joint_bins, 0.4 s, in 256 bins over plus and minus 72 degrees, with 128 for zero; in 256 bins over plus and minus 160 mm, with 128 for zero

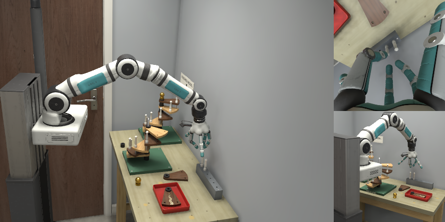R joints -5 56 66 2 49 -8, 776 75 182, 15 3 -99, 96 21 15, 27, tips 0 -20 146, 112 -37 129, 13 18 146, -13 17 147, -113 -37 129. Torso joints 799. Base. Camera 409 -1472 1017, 10 92 -38, 99 -8 7

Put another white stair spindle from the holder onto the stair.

131 143 111 129 127 125 41 128 128 128 128 128 127 128 129 128 129 128 128 128 128 127 128 128 128 128
